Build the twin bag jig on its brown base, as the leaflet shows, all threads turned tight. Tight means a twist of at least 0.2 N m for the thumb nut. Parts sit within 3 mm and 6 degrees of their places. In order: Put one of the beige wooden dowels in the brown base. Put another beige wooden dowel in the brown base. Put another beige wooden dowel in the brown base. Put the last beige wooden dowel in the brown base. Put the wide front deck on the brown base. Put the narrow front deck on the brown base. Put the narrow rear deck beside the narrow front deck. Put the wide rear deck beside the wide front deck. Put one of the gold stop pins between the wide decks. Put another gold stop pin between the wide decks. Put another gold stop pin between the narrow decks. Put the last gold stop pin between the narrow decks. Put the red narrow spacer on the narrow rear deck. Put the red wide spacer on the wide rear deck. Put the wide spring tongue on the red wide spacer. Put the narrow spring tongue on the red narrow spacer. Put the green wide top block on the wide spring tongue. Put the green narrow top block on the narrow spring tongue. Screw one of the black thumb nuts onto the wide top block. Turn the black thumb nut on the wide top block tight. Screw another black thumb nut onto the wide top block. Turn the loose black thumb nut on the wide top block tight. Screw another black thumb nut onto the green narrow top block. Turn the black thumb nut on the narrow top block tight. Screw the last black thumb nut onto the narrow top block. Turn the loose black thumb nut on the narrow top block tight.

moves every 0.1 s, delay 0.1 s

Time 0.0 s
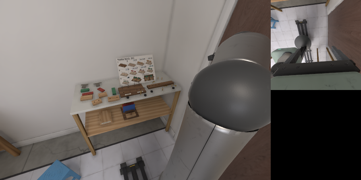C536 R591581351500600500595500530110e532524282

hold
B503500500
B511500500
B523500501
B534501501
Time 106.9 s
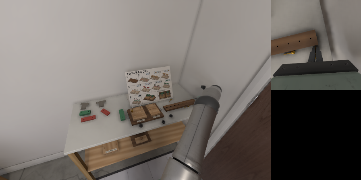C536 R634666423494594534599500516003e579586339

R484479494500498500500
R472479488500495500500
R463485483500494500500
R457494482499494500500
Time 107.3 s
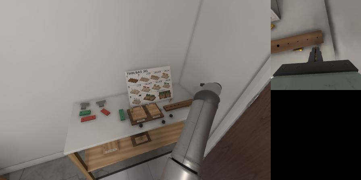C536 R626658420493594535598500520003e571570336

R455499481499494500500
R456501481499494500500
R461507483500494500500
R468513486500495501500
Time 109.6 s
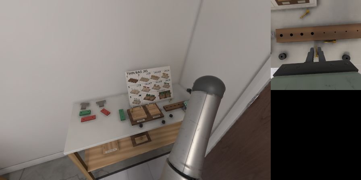C536 R600661407487591538595500533014e564554326

R503492491511500504514
R503495492509500504500e513494483
R501497495505500503500e508497490
R501498498502500501500e504499496
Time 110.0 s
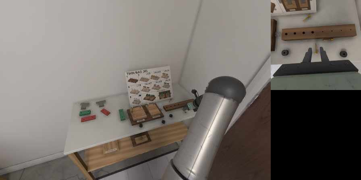C536 R601658404483585550595500532028e570551318

hold
hold
hold
hold
R500505500
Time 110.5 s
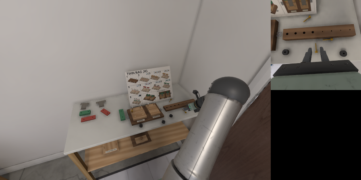C536 R601658404482585550595500532028e570551318

R500511500
R500516500
R500518500
R500514501
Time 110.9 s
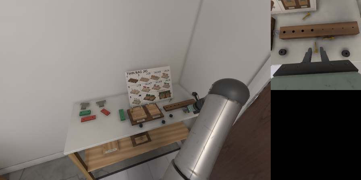C536 R601665404482585550595500532028e573554320

R500508500
hold
R500501500
hold
R500501500500500500472
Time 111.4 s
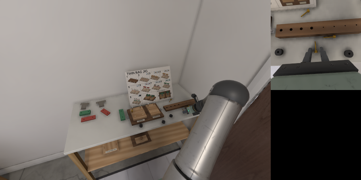C536 R601666404483585550595500532028e574555320

hold
hold
hold
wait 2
R499492500499500500500
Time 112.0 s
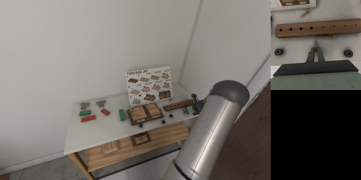C536 R601666404483584551595500532011e574555320

R498482500498501500500
R497469500494505498500
R495462499488509497500
R488465497482513496500
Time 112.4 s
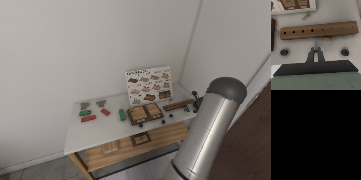C536 R600657403486588546596501527011e562548321

R483474494477516496500
R476483490475518496500
R470490487474519497500
R463496487474518500500
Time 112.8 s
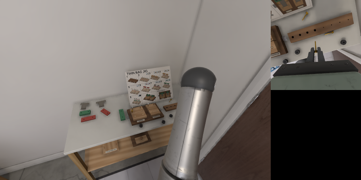C536 R589646399499599510600501499011e542547328

R457500487475518502500
R452501488476518503500
R447500491477517505500
R445501494478516507500
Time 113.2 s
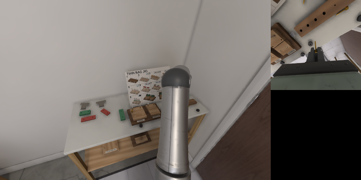C536 R568645394492597476596500472011e532553337

R445501497479515507500
R444501500481514508500
R443501503483514509500e490524518
R444500506484514509500
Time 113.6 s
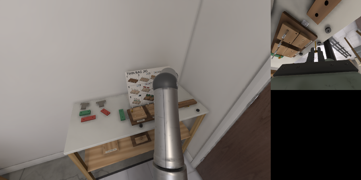C536 R544645394474584453587500451011e527563345

R445500509485513510500
R447501512486512510500
R450502514488512510500
R462503511491509508500
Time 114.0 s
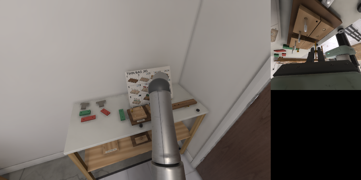C536 R521646400454568444577499436011e525574351

R478504507494506505500
R490503504
R497501501
hold
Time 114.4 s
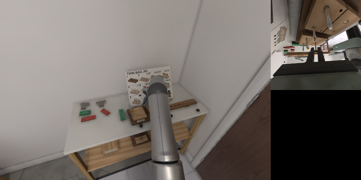C536 R515647402448563443573499432011e525578353

hold
hold
R500501500
R499503500
R499504500501500500500
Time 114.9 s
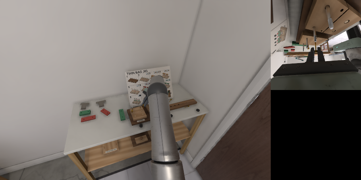C536 R514647402448563443573499432011e525578353

R500504500
R500505500
R500505500
R499505500
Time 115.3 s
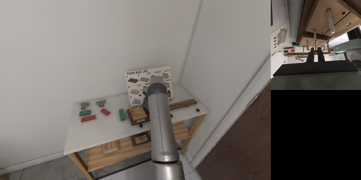C536 R514649402448564443573499432011e525578353

R500505500
R500505500
R500505500
R500505500
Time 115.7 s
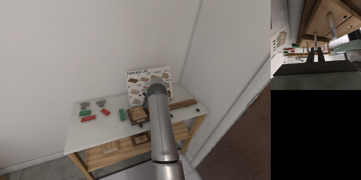C536 R514652402448564443573499432011e525579354

R500504500
R500504500
R500505500
R500505500
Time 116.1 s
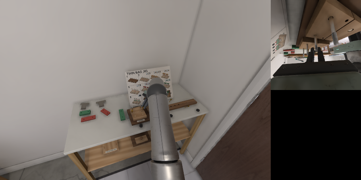C536 R514654401448564443573499432011e525580354

R500505500
R500504500
hold
R500502500
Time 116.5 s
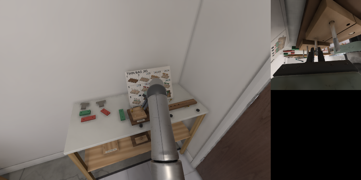C536 R514655402448563443573500432011e525581355

hold
R500500500
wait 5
R500500500500500500511
hold
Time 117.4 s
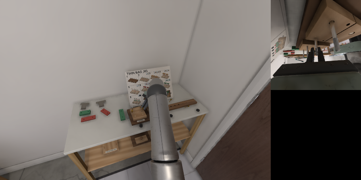C536 R514655401448564443573500432022e525581355

hold
R500496500
R500489500
R503482500501499500500
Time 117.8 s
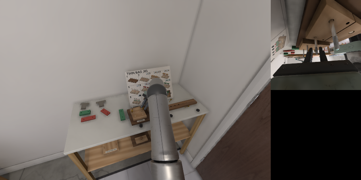C536 R514652401448564443573500432022e525580354

R507477499501498499500
R520482497503495497500
R537493495506491495500
R549502494508488494500
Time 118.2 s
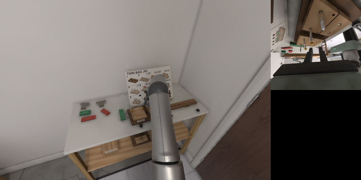C536 R526646400457570443580500440022e527575352

R554506495509487494500
R555507498510486494500
R556507500510486494500
R554507502511486495500
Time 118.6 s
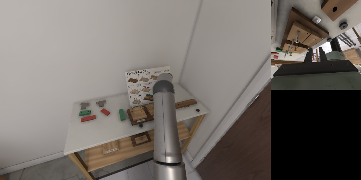C536 R548649399473580447590500455022e532572350

R553507505511486495539
R551507507511486495500
R549508509512485496500e511499498
R547507511512485497500e512500498
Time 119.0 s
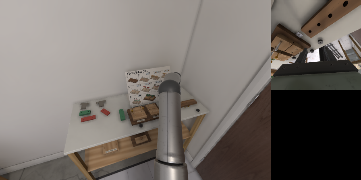C536 R571652402489590458597500476061e539572349

R545507512512486498500e515501498
R543507513512486499500
R540507515513486499500
R537508516513486499500
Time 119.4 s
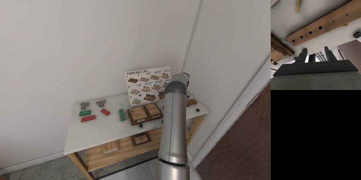C536 R591655407499597474600501498061e547573348

R535508516512486500500
R533507516512486501500
R531507516512487502500
R524506515511488502500
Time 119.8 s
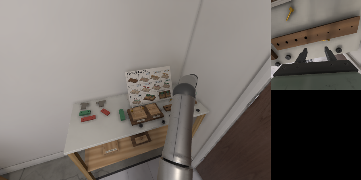C536 R607658415501600494598501522061e556576347

R517505511509491501500
R510502506505495501500
R504501502502498501500
hold
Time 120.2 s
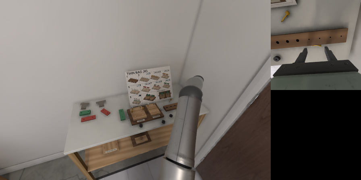C536 R611660417500600500596500529061e561577345

R499499500
hold
hold
R500505500500499500491
R500511500500497500500
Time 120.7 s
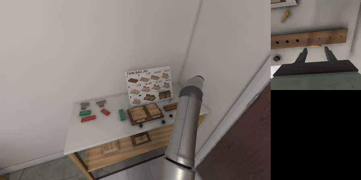C536 R611660417500600501596500529061e561577346

R500516500500497500500
R500517500500498500500
R500514500
R499508499
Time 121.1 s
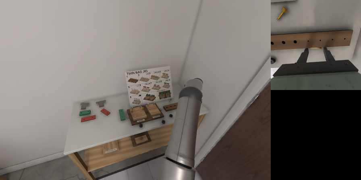C536 R611666417500600500595500533052e562580347

hold
R500500500
hold
R500500501500500500481
hold
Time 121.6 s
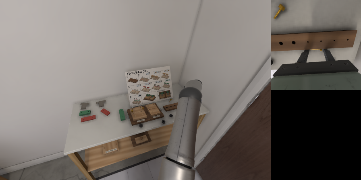C536 R610668417500600500595500533047e562580347

hold
hold
hold
hold
R497496497500501500500
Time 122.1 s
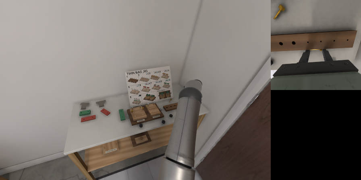C536 R610668417500600500595500533043e562580347

R493492494500503500500
R482491487500510500500
R473494480500517500500
R471495481500523500500
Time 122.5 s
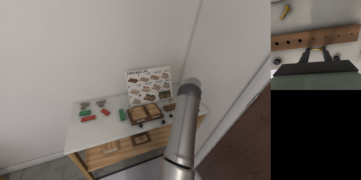C536 R603665412500600501598500518043e555570344

R474497485499528500500
R477498488499529500500
R478497490500529500500
R481498491500529500500e477491499
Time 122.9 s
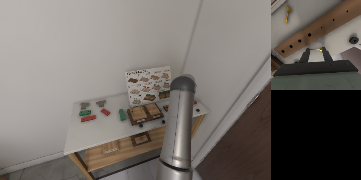C536 R592663406500600501597500474043e545562342

R482499491499529500500
R482498491499529500500
R483498490500529500500
R484500491500527500500
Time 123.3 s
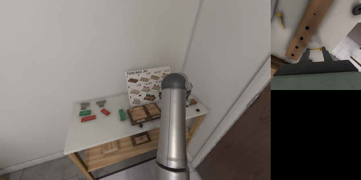C536 R583663401501600500572500430043e535558341

R486502493500524500500
R491507495500516500500
R496511497500507500500
R499510499
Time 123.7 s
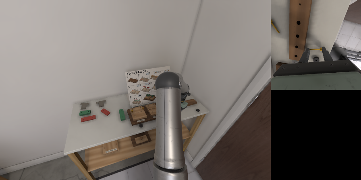C536 R580665400501600500556500417043e531558341

R500507500
R501505500500500500500
hold
hold
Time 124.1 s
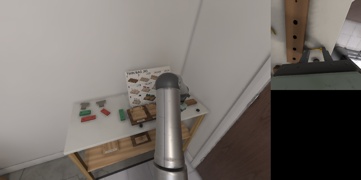C536 R580668400501600500556500417043e531559342

hold
R500501500500500500511
hold
R499501501
hold
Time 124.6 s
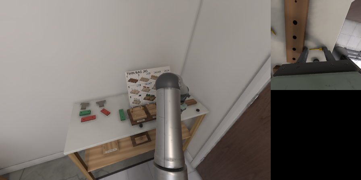C536 R580668400501600500556500417054e531559342

R499497501
R499490500
R503484499501497499500
R508481499502492498500
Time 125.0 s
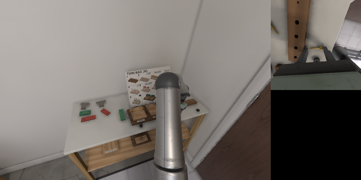C536 R581663400502600501559500419054e531557340

R514485499503486496500
R520492500505478494500
R521497502507472494500
R519498503509471495500
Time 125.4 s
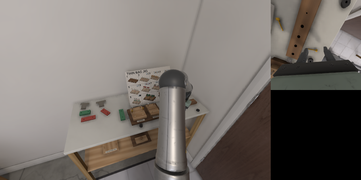C536 R588659400507599510581500441054e536552335

R514499504510471495474
R510499505510471496500
R505498505510471497500
R500498504510471498500
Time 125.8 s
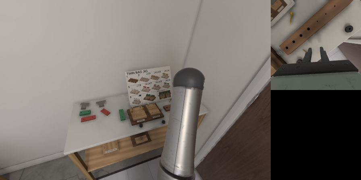C536 R593659402505596528598500482028e547548328

R494499503511471500500e531495480
R491499500511470501500
R487498496510470502500
R484498492510471503500
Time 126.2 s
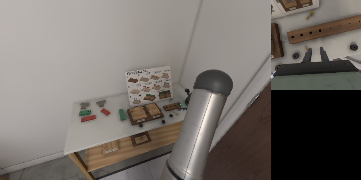C536 R589658402488590541596500527028e561546318

R483499491509474504500
R486499491507480504500
R490500493504487503500
R496500497
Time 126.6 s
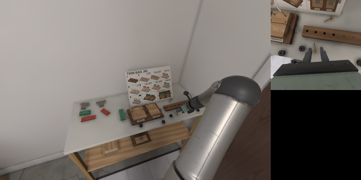C536 R583658398471585544583500555028e571547312

hold
hold
R499505500
R498511499500501500500
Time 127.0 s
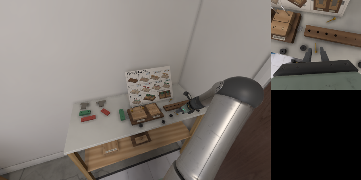C536 R582658398470585544583500556028e572547312

R499516499500502500500
R499518500
R499514500
R500508500
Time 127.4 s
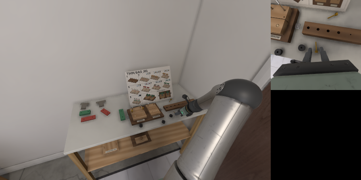C536 R582665398471585545584500555028e574551314

R500503499
hold
R500500500
R500500500500500500472
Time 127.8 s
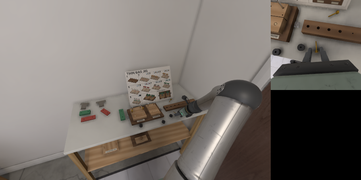C536 R582666398471585545584500554028e575551314

R500500500
hold
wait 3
R499492500
R497484499499500499500
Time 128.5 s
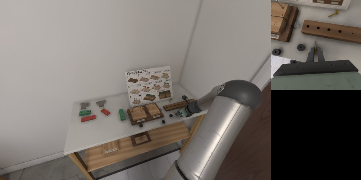C536 R582666398471585545584500554011e574550313

R489474496496497497500
R480468494492495495500
R471469490488493491500
R464475488485490489500
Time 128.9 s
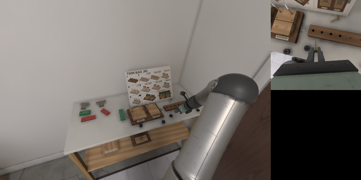C536 R573652395475591533580500560011e559541312

R461481487483488486500
R461486487482488484500
R463492489483487482500
R466496492483486480500
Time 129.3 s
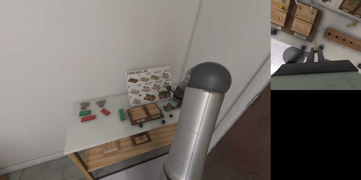C536 R558646390491599509569500572011e540536314

R469498496484487479500
R471500500485487479500
R473501505486486478500
R474501510487486477500
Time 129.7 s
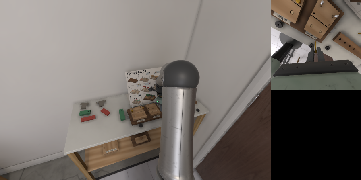C536 R543645389527595485550499586011e524540322

R474501516488487477500
R474501521490487476500
R473501526492487476500
R473501528493487478500
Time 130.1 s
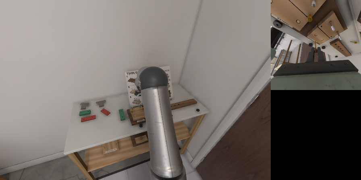C536 R533645397558579479534499594011e507553334

R480503521495491484500
R488504513497495490500
R496503506499497496500
R499502502
